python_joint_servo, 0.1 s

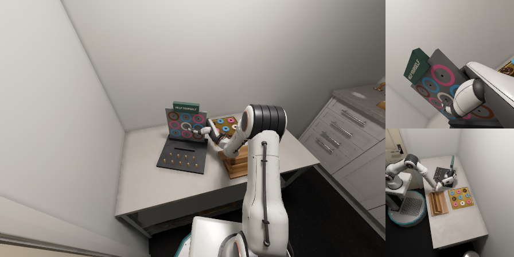R joints -2 47 111 102 91 -109, 676 270 177, 4 100 -8, 99 -3 12, 33, tips 21 39 176, 30 94 178, 6 94 178, -18 95 172, -39 98 155. Torso joints 529. Base. Head 8 45. Camera 23 168 799, 71 10 -70, 13 -99 0
arm.servo_j([-0.033, 0.822, 1.939, 1.778, 1.594, -1.897])
arm.gripper.move(0.033)
arm.move_thumb(0.021, 0.039, 0.176)
arm.move_index(0.030, 0.094, 0.178)
arm.move_middle(0.006, 0.094, 0.178)
arm.move_ring(-0.018, 0.095, 0.172)
arm.move_little(-0.039, 0.098, 0.155)
torso.move(0.529)
base.move(0.000, 0.000, 0.000)
head.move(0.135, 0.777)

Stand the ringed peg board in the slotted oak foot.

arm.servo_j([-0.038, 0.820, 1.940, 1.785, 1.590, -1.896])
arm.gripper.move(0.034)
arm.move_thumb(0.021, 0.038, 0.176)
arm.move_middle(0.006, 0.094, 0.177)
arm.move_ring(-0.018, 0.096, 0.173)
arm.move_little(-0.039, 0.099, 0.155)
